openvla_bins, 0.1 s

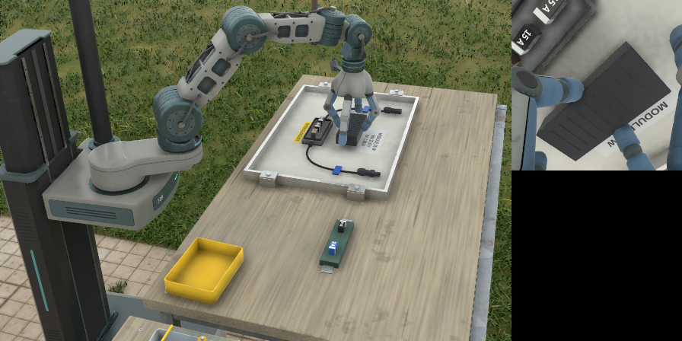R 258 -128 1834, 4 86 52, 94 15 -31, 49, tips 0 -30 156, 97 0 156, 0 37 157, -97 0 156. Base. Camera 898, -4 -85 -52

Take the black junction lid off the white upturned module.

128 130 129 127 128 128 54 128 128 128 128 128 128 128 128 128 128 128 128 128 128 128
